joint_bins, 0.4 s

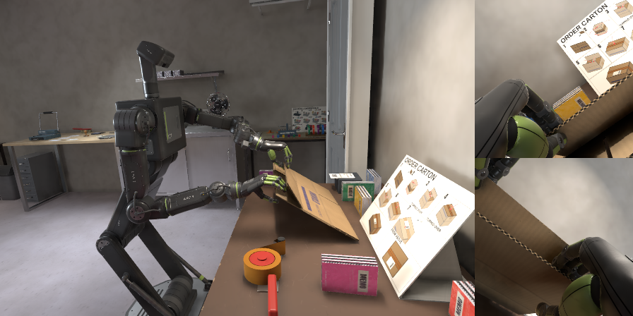R joints -3 5 -10 107 -40 -12 41, 548 -161 152, 84 3 -54, 53 7 84, 40, tips 15 19 125, 21 74 125, 4 74 126, -12 74 122, -28 77 109. L joints 71 22 -88 103 7 -80 86, 575 9 212, 47 -2 -88, -88 3 -47, 0, tips 16 -35 122, 21 -47 124, 4 -46 124, -13 -45 122, -28 -49 109. Torso joints 464. Base. Camera 593 -1136 528, -19 95 -23, 98 18 -7

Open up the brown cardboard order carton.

128 128 128 128 128 128 128 83 128 132 128 128 125 128 128 124 128 128 124 128 128 124 128 128 128 128 128 128 128 128 0 128 128 128 128 128 128 128 128 128 128 128 128 128 128 128 128 128 128 128
